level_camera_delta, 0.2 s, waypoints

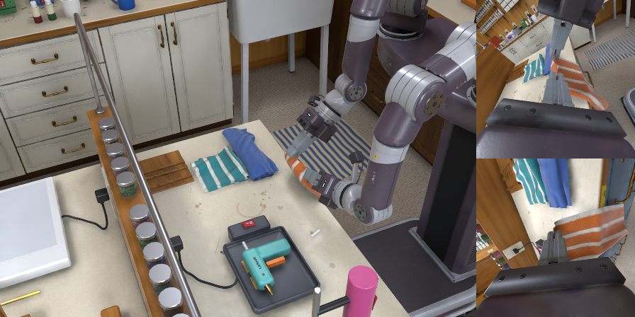R 106 885 1070, -65 71 -27, 66 71 27, 3. L 143 887 979, -50 29 82, 74 64 22, 3. Base. Camera 1780, -3 64 77, 100 4 0

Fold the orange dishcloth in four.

R490501496500500501497 L490501495499499501502 B500500500
